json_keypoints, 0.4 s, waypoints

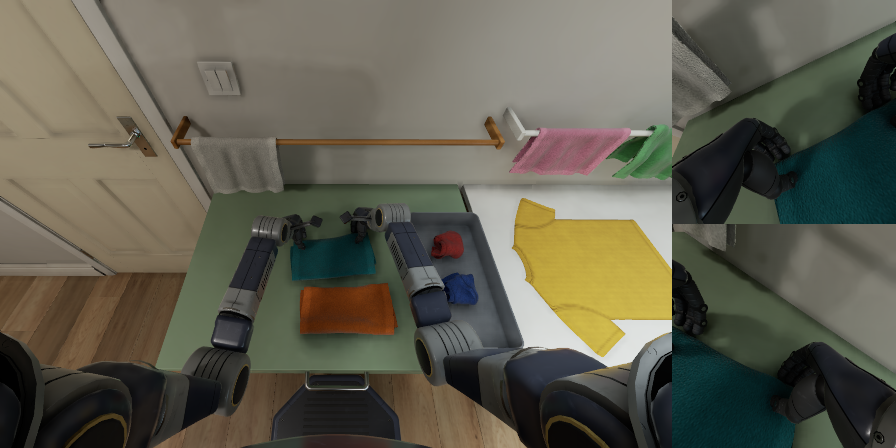R 576 -64 825, -12 19 -97, 99 12 -10, 28, tips 15 25 124, 21 68 125, 4 68 125, -13 69 121, -28 71 109. L 552 104 826, -6 -22 -97, -99 -12 9, 28, tips 15 -25 124, 21 -68 126, 4 -68 125, -12 -69 122, -27 -70 109. Base. Head 0 55. Camera 106 0 1559, 57 0 -82, 0 -100 0
{"right": {"points": [590.3, -87.6, 942.1, 552.4, -67.3, 827.5, 599.7, -61.4, 822.9], "thumb": [14.9, 25.4, 124.4], "index": [21.1, 68.3, 125.1], "middle": [3.8, 68.4, 125.1], "ring": [-12.7, 68.9, 121.4], "little": [-27.8, 70.9, 109.1]}, "left": {"points": [560.1, 130.4, 942.8, 528.8, 101.3, 828.1, 576.1, 107.2, 823.7], "thumb": [14.6, -25.4, 124.4], "index": [21.2, -68.2, 125.6], "middle": [3.8, -68.3, 125.4], "ring": [-12.3, -68.6, 121.7], "little": [-27.3, -70.5, 109.3]}, "base": [0.0, 0.0, 0.000], "head": [0.000, 0.961]}

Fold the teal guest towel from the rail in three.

{"right": {"points": [591.3, -87.0, 942.8, 553.5, -66.9, 826.7, 613.5, -59.3, 824.3], "thumb": [15.2, 17.9, 124.4], "index": [21.2, 75.1, 125.2], "middle": [3.8, 75.0, 125.1], "ring": [-12.7, 75.3, 121.5], "little": [-27.7, 77.7, 109.1]}, "left": {"points": [560.9, 130.8, 943.6, 530.6, 101.7, 827.3, 589.0, 109.0, 825.2], "thumb": [14.6, -18.7, 124.4], "index": [21.2, -74.3, 125.5], "middle": [3.8, -74.7, 125.5], "ring": [-12.4, -75.1, 121.7], "little": [-27.2, -76.9, 109.4]}, "base": [-0.2, 0.0, 0.000]}
